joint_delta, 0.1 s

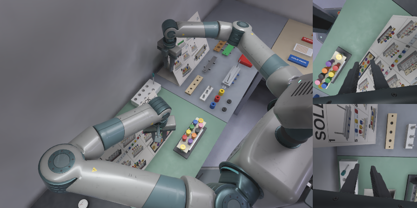R joints 82 34 -78 87 -96 98 -40, 675 -209 210, -2 0 -100, -100 -4 2, 32. L joints 109 38 -109 139 -86 74 59, 405 148 230, 0 -1 -100, 63 77 0, 31. Torso joints 809. Base. Camera 153 405 1095, 38 -37 -85, -71 -70 -1

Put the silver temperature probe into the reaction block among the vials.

R500407484355471468388503 L535611497468543540353505 B500500500
